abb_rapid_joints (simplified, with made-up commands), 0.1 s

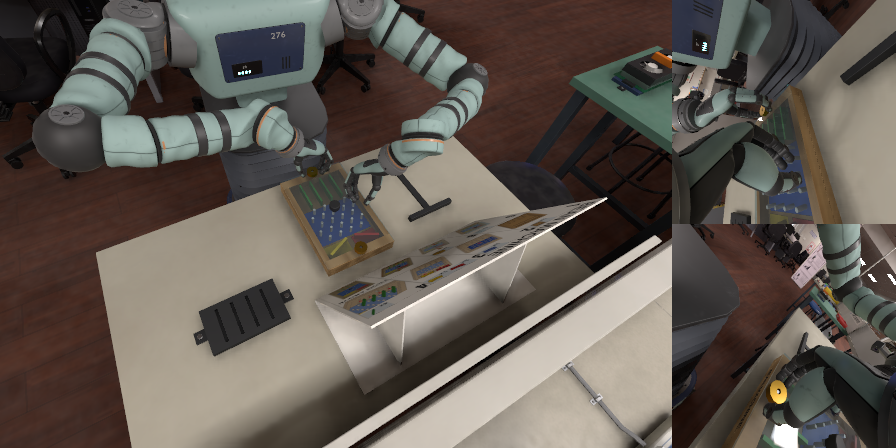R joints 101 45 -90 128 84 -45 29, 337 42 49, 0 0 -100, -6 100 0, 30, tips 12 18 104, 18 61 105, 3 61 105. L joints 62 57 -43 111 131 -94 -61, 453 120 49, 29 -21 -93, 77 63 10, 14, tips 12 -26 105, 18 -52 105, 4 -52 105. Torso joints 151. Base. Camera 868 -126 653, -51 23 -83, 35 93 4
T_ROB_R: MoveAbsJ [100.9,44.9,-89.5,127.8,84.1,-45.1,29.1], v10, fine, tool0;
T_ROB_R: g_MoveTo 30.4;
T_ROB_R: Set_thumb [11.9,17.9,104.1];
T_ROB_R: Set_index [18.3,60.7,105.0];
T_ROB_R: Set_middle [3.4,61.0,105.0];
T_ROB_L: MoveAbsJ [61.5,56.9,-42.6,110.6,131.1,-94.2,-61.2], v10, fine, tool0;
T_ROB_L: g_MoveTo 13.6;
T_ROB_L: Set_thumb [12.5,-26.0,104.8];
T_ROB_L: Set_index [17.7,-52.1,105.3];
T_ROB_L: Set_middle [3.5,-52.3,105.0];
Set_torso [151.1];
Set_base [0.0,0.0,0.0];

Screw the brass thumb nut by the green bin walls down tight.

T_ROB_R: MoveAbsJ [102.0,44.0,-89.9,122.6,102.9,-43.2,0.5], v300, fine, tool0;
T_ROB_R: Set_thumb [12.1,18.0,104.1];
T_ROB_R: Set_index [17.3,60.7,105.0];
T_ROB_R: Set_middle [3.4,61.5,104.9];
T_ROB_L: MoveAbsJ [61.2,56.7,-42.7,110.4,130.5,-94.2,-61.5], v20, fine, tool0;
T_ROB_L: g_MoveTo 16.4;
T_ROB_L: Set_thumb [12.4,-26.2,104.7];
T_ROB_L: Set_index [18.8,-58.0,106.9];
T_ROB_L: Set_middle [3.6,-52.5,105.0];
